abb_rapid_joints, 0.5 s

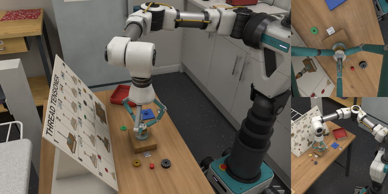R joints 102 25 -94 78 -84 90 121, 604 -33 52, 0 0 -100, -37 93 0, 26, tips 0 -19 167, 17 10 167, -17 10 167. Torso joints 271. Camera 867 518 640, -36 -73 -58, -90 44 1
MoveAbsJ [102.2,24.9,-94.2,78.2,-84.5,89.5,121.0], vmax, fine, tool0;
g_MoveTo 26.4;
Set_thumb [0.0,-19.1,166.5];
Set_index [17.5,10.3,166.7];
Set_middle [-16.8,9.8,166.6];
Set_torso [270.7];

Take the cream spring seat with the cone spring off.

MoveAbsJ [103.6,24.9,-93.5,78.0,-83.5,91.1,121.0], vmax, fine, tool0;
g_MoveTo 11.6;
Set_thumb [0.0,-11.5,163.3];
Set_index [8.8,4.8,162.4];
Set_middle [-8.4,4.7,162.8];
